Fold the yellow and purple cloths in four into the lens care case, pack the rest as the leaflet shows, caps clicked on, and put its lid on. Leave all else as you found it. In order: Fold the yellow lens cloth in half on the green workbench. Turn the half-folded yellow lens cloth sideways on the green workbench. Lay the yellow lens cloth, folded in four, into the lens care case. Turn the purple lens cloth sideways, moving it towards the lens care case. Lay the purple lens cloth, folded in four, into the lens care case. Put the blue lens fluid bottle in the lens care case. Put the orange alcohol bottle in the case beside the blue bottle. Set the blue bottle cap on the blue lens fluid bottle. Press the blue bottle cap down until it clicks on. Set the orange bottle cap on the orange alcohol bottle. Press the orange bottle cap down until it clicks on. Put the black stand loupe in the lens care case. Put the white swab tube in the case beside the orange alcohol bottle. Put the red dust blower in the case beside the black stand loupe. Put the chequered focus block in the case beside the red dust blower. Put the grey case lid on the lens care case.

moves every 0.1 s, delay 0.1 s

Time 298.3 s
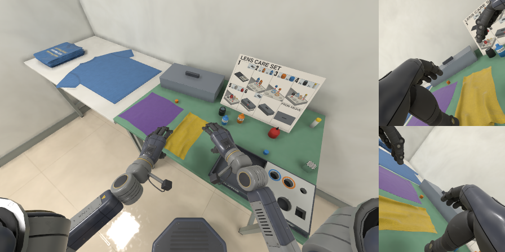C553 R520633333474577559469436570088t515495625i522599625m504598625r487599622l473597606e565629214 L476632328521577561475564428088t515505624i521402625m503401625r487402622l473404607e401617226 E500552

hold
L500500499
hold
hold
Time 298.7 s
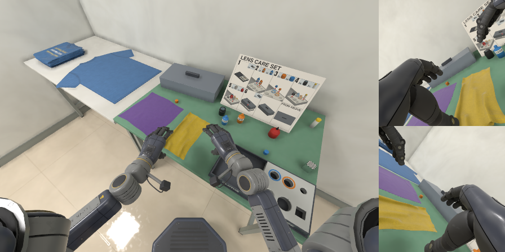C553 R521633331475576559469436570088t515495625i522599625m504598625r487599622l473597606e566628211 L476632328522576561474564428089t515505624i521402625m503401625r487401622l473404606e399617225 E500552

hold
R501500499
L501500499
R501501499
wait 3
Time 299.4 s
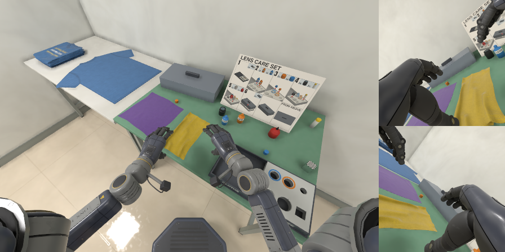C553 R521633332475577559469436570088t515495625i522599625m504598625r487599622l473597606e566628212 L476633328522576561474564428089t515505624i521402625m503401625r487401622l473404606e400617225 E500552

B500503498
B499509492
B498519483
B498529474
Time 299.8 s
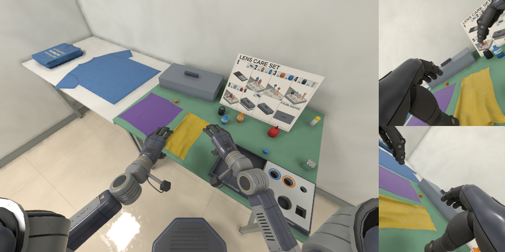C553 R520633331474576559469436570088t515495625i522599625m504598625r487599622l473597606e566628212 L475633328521577561474564428089t515505624i521402625m503401625r487401622l473404606e399617225 E500552

B497537466
B497545459
B497552453
B497557448
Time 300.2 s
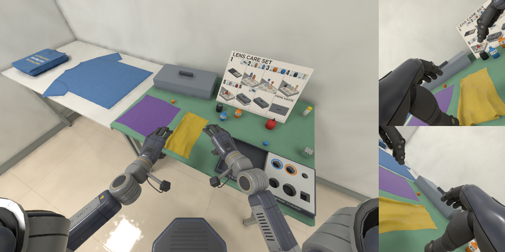C553 R521633332475576559469435570088t515495625i522599625m504598625r487599622l473597606e565628212 L475632328521576561474565428089t515505624i521402625m503401625r487401622l473404606e399617226 E500552

B497560445
L499500500 B497563442
Le497498504 B497564441
B497563441
